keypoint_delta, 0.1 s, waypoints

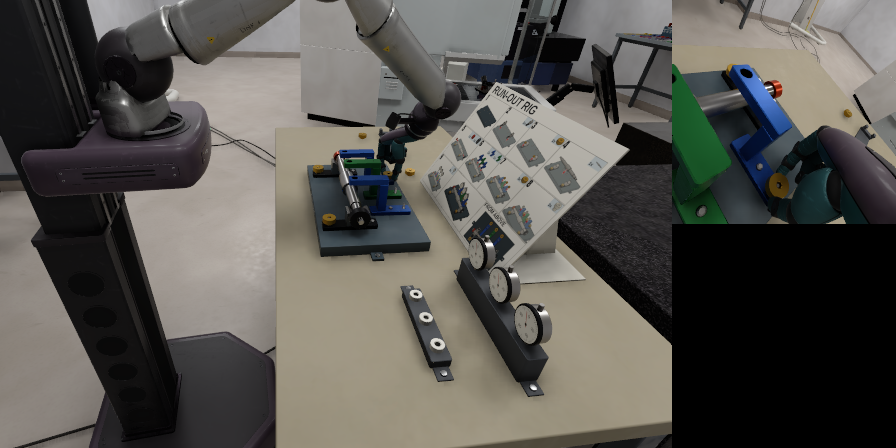R 150 418 885, 0 100 -1, -54 1 84, 11, tips 13 28 125, 18 64 125, 7 44 75, -9 40 68, -20 39 62. Base. Camera 1331, 2 55 84, 100 -4 0

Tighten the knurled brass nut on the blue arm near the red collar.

R499500499499499506504499498t502499500i497502500m500500500r500500499l500500500 B500500500
